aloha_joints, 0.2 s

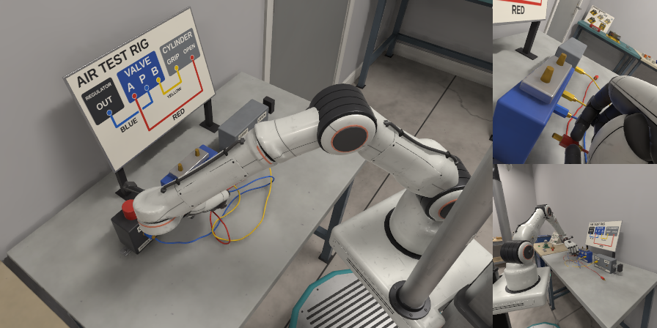R joints -66 44 82 -72 107 117, 437 433 54, 22 -12 -97, 36 -91 20, 0, tips 25 51 155, 27 79 157, 9 64 90, -15 61 80, -31 59 73. Torso joints 530. Base. Camera -209 670 957, 58 -34 -74, -51 -86 0
[-1.159, 0.763, 1.438, -1.262, 1.860, 2.036, 0.00, 0.025, 0.051, 0.155, 0.027, 0.079, 0.157, 0.009, 0.064, 0.090, -0.015, 0.061, 0.080, -0.031, 0.059, 0.073, 0.530, 0.000, 0.000, 0.000]

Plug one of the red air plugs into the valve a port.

[-1.149, 0.776, 1.415, -1.271, 1.853, 2.030, 0.00, 0.028, 0.070, 0.144, 0.030, 0.060, 0.145, 0.009, 0.064, 0.090, -0.015, 0.061, 0.080, -0.030, 0.059, 0.074, 0.530, 0.000, 0.000, 0.000]
